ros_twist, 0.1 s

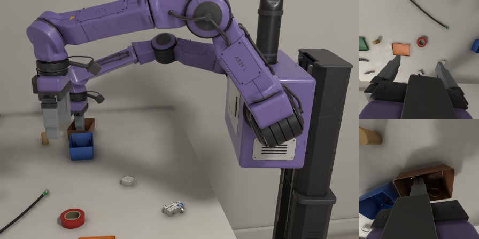R 647 -321 31, 0 0 -100, -6 -100 0, 1. L 566 218 282, 0 0 -100, 0 -100 0, 94. Base. Camera 309 1093 652, -2 -93 -38, -100 2 2

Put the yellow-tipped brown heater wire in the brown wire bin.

right_twist: {linear: {x: 0.000, y: 0.000, z: 0.000}, angular: {x: 0.00, y: 0.00, z: 0.00}}
right_gripper: {position: 0.000}
left_twist: {linear: {x: 0.000, y: 0.000, z: 0.000}, angular: {x: 0.00, y: 0.00, z: 0.00}}
left_gripper: {position: 0.094}
cmd_vel: {linear: {x: 0.000, y: 0.000}, angular: {z: 0.00}}
